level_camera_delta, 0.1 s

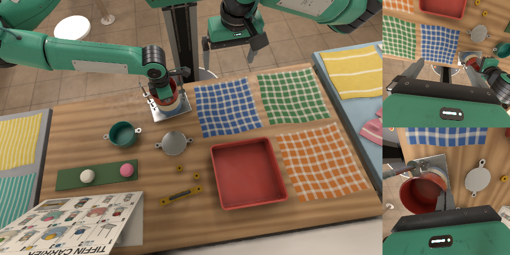R -135 606 358, 0 100 0, 33 0 -94, 2. L 76 385 338, 0 100 0, -99 0 -14, 110. Base. Camera 763, -6 93 36, 100 6 0

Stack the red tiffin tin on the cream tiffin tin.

R500505500500500500498 L500500500500500500500 B500500500
